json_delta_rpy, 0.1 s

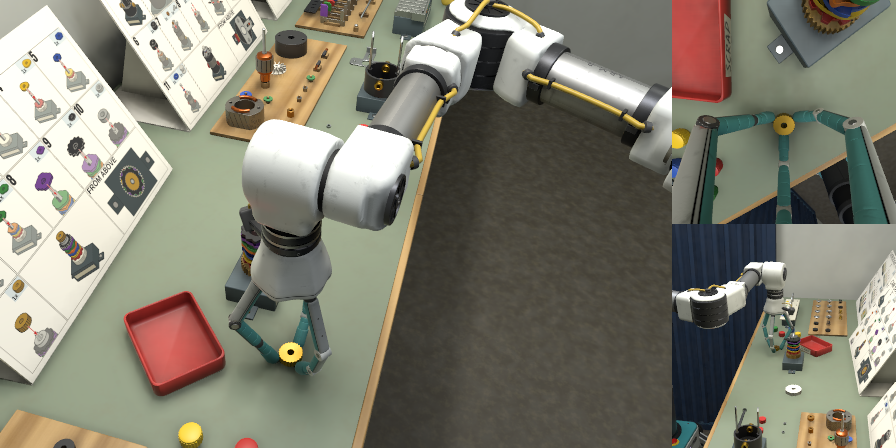R 534 -13 11, 0 0 -100, -89 -45 0, 28, tips 0 -21 198, 18 11 199, -17 9 199. Base. Camera 377 392 643, 19 -70 -68, -95 -31 5

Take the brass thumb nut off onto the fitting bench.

{"arm": {"grip": 0.18, "thumb": {"thumb_x": 0.0, "thumb_y": -2.0, "thumb_z": 0.1}, "middle": {"middle_x": -1.3, "middle_y": 0.8, "middle_z": 0.0}}}
